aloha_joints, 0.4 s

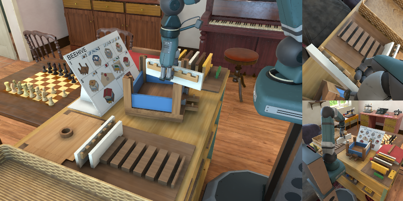R joints -32 17 102 59 -52, 441 216 255, -4 -58 -81, 11 81 -58, 14, tips 16 44 121, 23 71 96, 5 74 102. Torso joints 634. Base. Camera 192 964 611, 35 -77 -53, -91 -42 0
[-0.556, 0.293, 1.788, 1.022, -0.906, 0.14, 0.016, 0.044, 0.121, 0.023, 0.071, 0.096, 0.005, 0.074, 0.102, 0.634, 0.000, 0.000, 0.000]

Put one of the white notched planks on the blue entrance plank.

[-0.453, 0.246, 1.838, 1.011, -0.699, 0.00, 0.018, 0.055, 0.116, 0.023, 0.069, 0.096, 0.005, 0.071, 0.101, 0.634, 0.000, 0.000, 0.000]
